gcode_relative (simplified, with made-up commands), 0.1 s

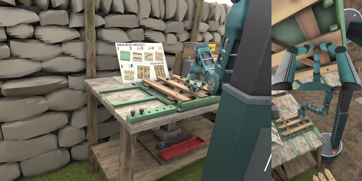R 417 -42 57, 1 0 -100, -89 46 -1, 23, tips 0 -19 152, 18 10 152, -17 10 152. Base. Camera -528 431 388, 93 -13 -35, -11 -99 6

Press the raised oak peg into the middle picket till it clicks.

G91 G1 X0.0 Y0.0 Z0.4 A0.0 B0.0 C0.0 S25.6
M100 (thumb) 0.0 -1.0 1.0
